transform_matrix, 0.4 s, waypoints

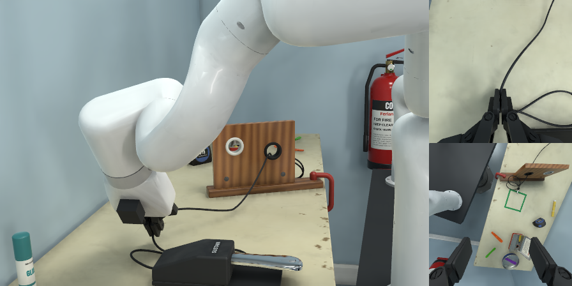R 302 -270 374, 7 23 -97, 88 44 17, 89. L 507 375 54, 8 -57 -82, -99 -14 0, 3. Camera 121 1081 373, 34 -91 -22, -94 -34 -4
right matrix: -0.467 0.881 0.072 0.302 0.867 0.441 0.233 -0.270 0.174 0.171 -0.970 0.374; gripper: 0.089
left matrix: 0.118 -0.990 0.079 0.507 -0.808 -0.142 -0.572 0.375 0.578 0.004 -0.816 0.054; gripper: 0.003

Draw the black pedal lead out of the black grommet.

right matrix: -0.467 0.881 0.071 0.302 0.867 0.440 0.233 -0.270 0.174 0.171 -0.970 0.374
left matrix: 0.117 -0.990 0.080 0.507 -0.808 -0.142 -0.573 0.374 0.578 0.002 -0.816 0.054; gripper: 0.043
